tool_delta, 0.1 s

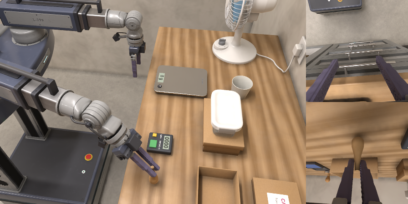R 0 714 380, 64 71 -30, 43 0 90, 12. L -76 783 924, 0 100 0, 14 0 99, 80. Camera 1690, 0 74 67, 100 0 0

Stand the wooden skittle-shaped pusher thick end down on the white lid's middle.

R484540511494498496497 L500500500
